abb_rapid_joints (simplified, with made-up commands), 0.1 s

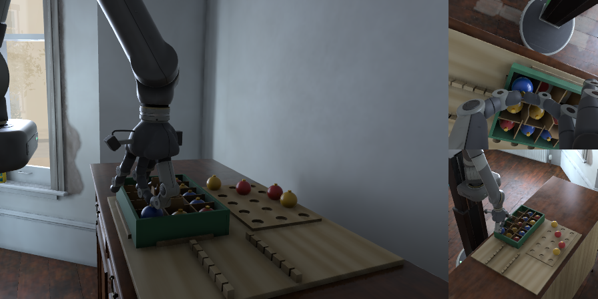R joints 50 20 26 133 -23 35 -130, 400 -155 1040, -1 4 -100, -31 95 4, 3, tips 0 -16 158, 30 118 163, 0 11 160, -30 111 167. Torso joints 905. Base. Camera 261 -821 1277, 40 90 -17, 91 -40 5
MoveAbsJ [49.8,20.3,26.1,133.4,-23.4,35.2,-129.5], v10, fine, tool0;
g_MoveTo 3.1;
Set_thumb [0.0,-15.5,158.2];
Set_index [30.3,117.6,163.3];
Set_middle [0.0,10.9,160.5];
Set_ring [-30.3,111.3,167.1];
Set_torso [904.7];
Set_base [0.0,0.0,0.0];

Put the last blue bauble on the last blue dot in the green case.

MoveAbsJ [48.5,22.0,24.9,133.7,-24.5,32.9,-127.4], v100, fine, tool0;
g_MoveTo 0.3;
Set_thumb [0.0,-13.0,156.9];
Set_index [30.3,117.5,163.4];
Set_middle [0.0,7.0,159.1];
Set_base [0.1,0.0,0.0];
